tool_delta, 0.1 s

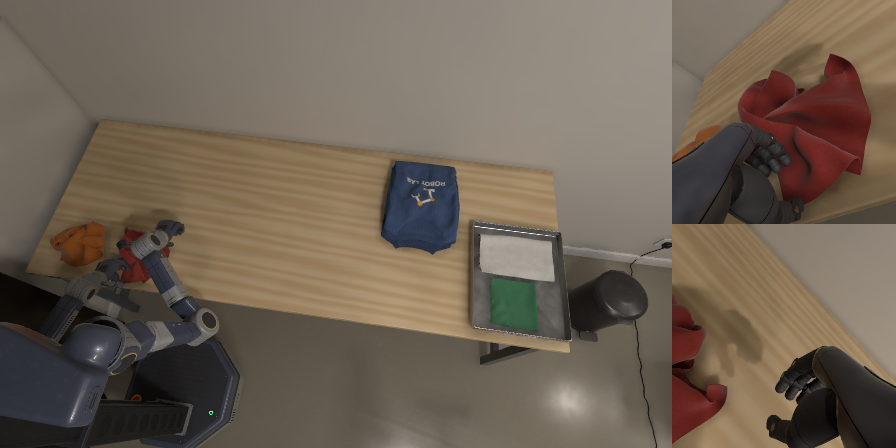R -624 1348 570, 0 100 0, -6 0 100, 26, tips 15 27 124, 21 67 125, 4 67 125, -12 68 122, -27 70 109. L -825 1445 462, 0 100 1, 2 1 -100, 36, tips 15 -21 124, 21 -72 125, 4 -72 125, -13 -74 122, -28 -75 109. Base. Camera 1460, -1 91 42, 100 1 0

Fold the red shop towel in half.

R500501500500500500499t500500500i500500500m500500500r500500500l500500500 L500501504499500500495t500496500i500503501m500503500r500504500l500505500 B500500500
